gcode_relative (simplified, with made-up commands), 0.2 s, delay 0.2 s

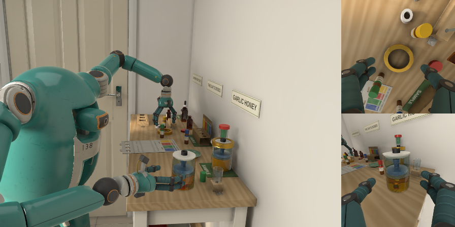R 447 -60 73, 54 84 -10, 84 -54 1, 98, tips 0 -58 145, 12 57 147, -12 57 147. L 278 582 68, 0 0 -100, 73 69 0, 99, tips 0 59 146, 12 -57 147, -12 -57 147. Base. Camera 608 -835 466, -20 95 -23, 98 22 4

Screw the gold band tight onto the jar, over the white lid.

T1 G91 G1 X13.2 Y21.8 Z-10.3 A0.0 B0.0 C0.0 S98.2
T2 G91 G1 X1.1 Y0.0 Z-18.3 A0.0 B0.0 C0.0 S99.2
